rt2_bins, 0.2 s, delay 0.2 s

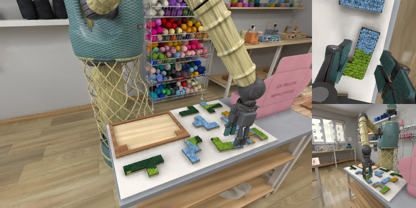R 850 -334 70, 0 1 -100, 62 -78 -1, 53. Camera 774 -937 537, -38 77 -51, 90 44 -1

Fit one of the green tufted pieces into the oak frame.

0 128 128 128 128 128 128 133
